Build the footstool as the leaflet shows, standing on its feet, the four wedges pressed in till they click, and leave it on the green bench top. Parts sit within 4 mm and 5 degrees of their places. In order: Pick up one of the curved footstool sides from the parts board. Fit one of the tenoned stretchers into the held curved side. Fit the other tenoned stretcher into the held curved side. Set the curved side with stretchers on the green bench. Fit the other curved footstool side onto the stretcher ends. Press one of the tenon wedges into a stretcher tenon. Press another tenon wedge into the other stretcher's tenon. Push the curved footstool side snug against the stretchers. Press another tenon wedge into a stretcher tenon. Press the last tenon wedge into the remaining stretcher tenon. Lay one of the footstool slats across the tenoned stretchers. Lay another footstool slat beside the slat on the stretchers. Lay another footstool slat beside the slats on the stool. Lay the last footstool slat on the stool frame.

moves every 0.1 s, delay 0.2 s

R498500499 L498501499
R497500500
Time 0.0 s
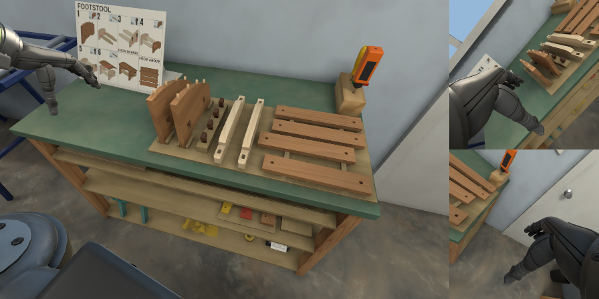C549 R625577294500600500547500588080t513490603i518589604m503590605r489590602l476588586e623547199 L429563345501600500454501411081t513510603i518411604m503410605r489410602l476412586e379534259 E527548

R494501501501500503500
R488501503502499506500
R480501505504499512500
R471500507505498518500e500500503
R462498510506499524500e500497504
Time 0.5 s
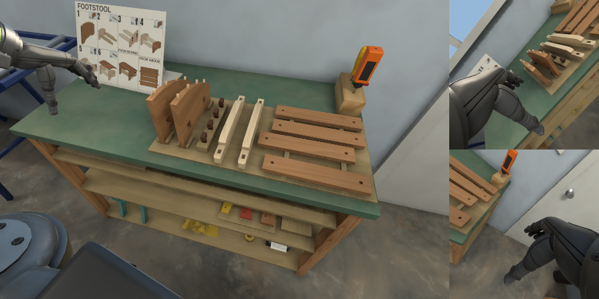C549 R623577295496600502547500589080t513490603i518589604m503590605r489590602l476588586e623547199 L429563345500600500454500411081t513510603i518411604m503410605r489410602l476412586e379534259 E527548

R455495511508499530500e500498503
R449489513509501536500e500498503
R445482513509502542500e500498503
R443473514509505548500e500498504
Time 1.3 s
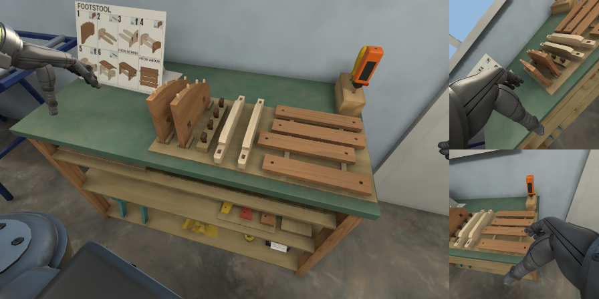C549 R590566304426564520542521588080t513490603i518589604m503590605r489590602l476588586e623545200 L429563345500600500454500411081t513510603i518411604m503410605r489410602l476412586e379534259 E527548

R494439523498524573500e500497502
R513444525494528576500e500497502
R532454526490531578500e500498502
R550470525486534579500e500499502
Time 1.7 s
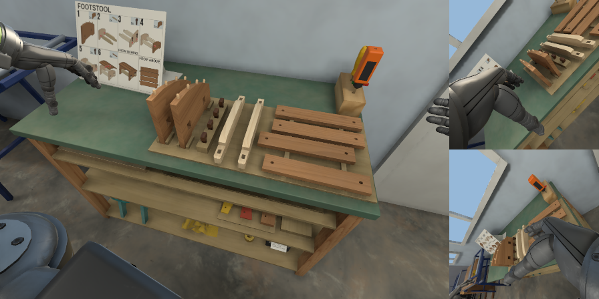C549 R583545312409494541533550580080t513490603i518589604m503590605r489590602l476588586e623544200 L429563345500600500453500411081t513510603i518411604m503410605r489410602l476412586e379534259 E527548

R563491522482537579500
R570514517477540578500
R570538508473542577500e500498502
R565558497469543575500e500498502
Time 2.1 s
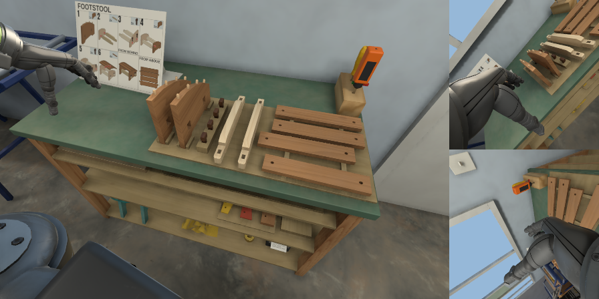C549 R602534321464442573501578563080t513490603i518589604m503590605r489590602l476588586e623542200 L429563345500600500453500411081t513510603i518411604m503410605r489410602l476412586e379534259 E527548

R555576484466543573500e500498502
R542584473464544573500e500495504
R527574469468546575500e499487511
R513547476476549576500e499482520
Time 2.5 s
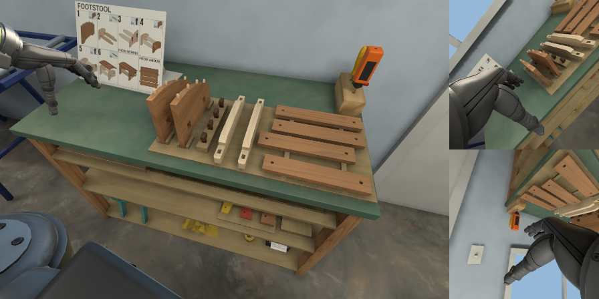C549 R626554321544474586456577546080t513490603i518589604m503590605r489590602l476588586e623541199 L429563345500600500454500411081t513510603i518411604m503410605r489410602l476412586e379534259 E527548

R500517488486550573500e498478526
R490494498492549567500e496475530
R482482503495547560500e495476530
R476476504497544554500e494478528
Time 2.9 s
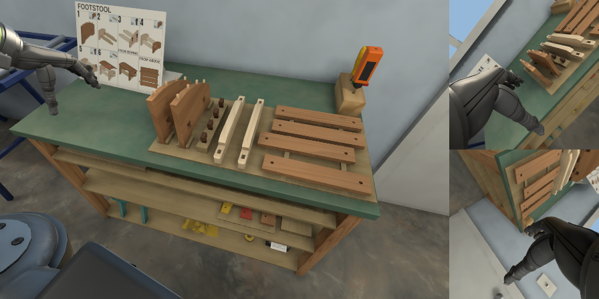C548 R632571313573547549433539563080t513490603i518589604m503590605r489590602l476588586e622536203 L429563345500600500454500411081t513510603i518411604m503410605r489410602l476412586e379534259 E527548

R472474505497540549500e493479525
R470473505497536544500
R471474505496531539500
R472476504496527533500
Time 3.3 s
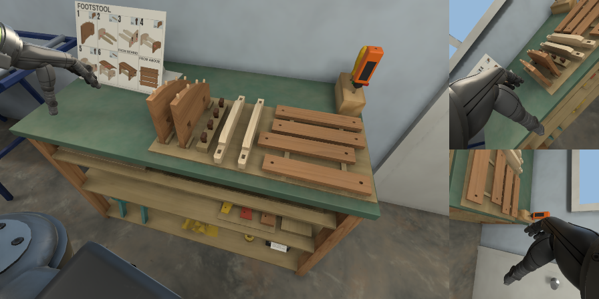C549 R625564313546588516458506590080t513490603i518589604m503590605r489590602l476588586e620527211 L429563345500600500454500411081t513510603i518411604m503410605r489410602l476412586e379534259 E527548

R475478503496522528500
R479481502497518522500
R483485502498513517500
R488490501498508511500
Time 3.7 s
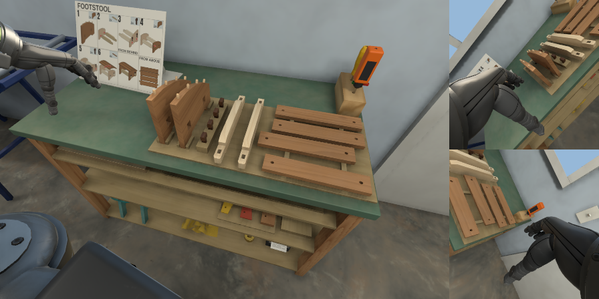C549 R615557314512599502486499599080t513490603i518589604m503590605r489590602l476588586e618522216 L429563345500600500454500411081t513510603i518411604m503410605r489410602l476412586e379534259 E527548

hold
R496499499499502502500
R497500499
hold
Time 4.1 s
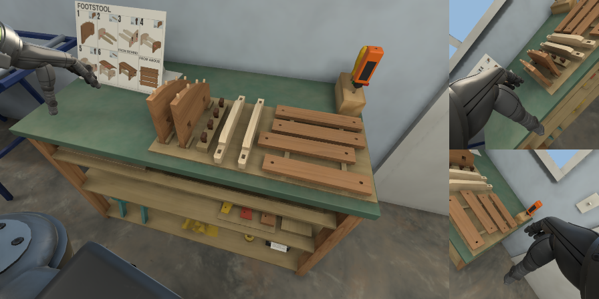C549 R612553315500600500496500600080t513490603i518589604m503590605r489590602l476588586e617521217 L429563345500600500454500411081t513510603i518411604m503410605r489410602l476412586e379534259 E527548

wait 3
R497501499
R496501498
hold
R496500499
R497500499
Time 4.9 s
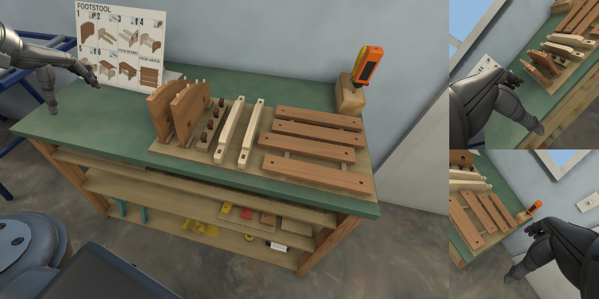C549 R612553315500600500496500600080t513490603i518589604m503590605r489590602l476588586e617520217 L429563345500600500453500411081t513510603i518411604m503410605r489410602l476412586e379534259 E527548

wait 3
Lr500502500
Li501500500m501500500r500521501l501508504
Li502500500r501546487l503534504
Lm502500500r502549465l506552486
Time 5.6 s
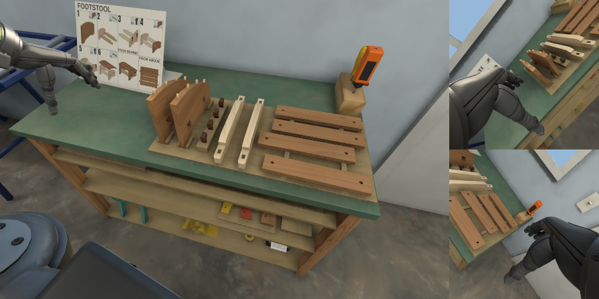C549 R611553315500600500496500600080t513490603i518589604m503590605r489590602l476588586e617520217 L429563345500600500453500411081t513510603i518411604m503410605r489412602l476412586e379534259 E527548

Lr502532455l505542464
Ll503520464
Ll500502478
Lr500500496l500500494
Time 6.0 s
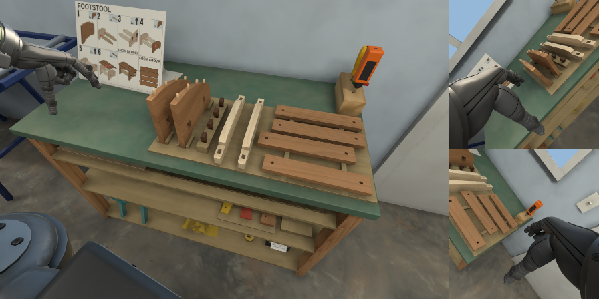C549 R611553315500600500496500600080t513490603i518589604m503590605r489590602l476588586e617520217 L429563345500600500454500411081t513510603i520411604m505410605r491466563l482467564e379534259 E527548

Ll501500498
Rr500498500 Ll500500498
Ri501500500m501500500r500479500l501492504 Ll500500499
Ri502500500r501454487l503466504 Ll500500499
Rm502500500r502451465l506448486
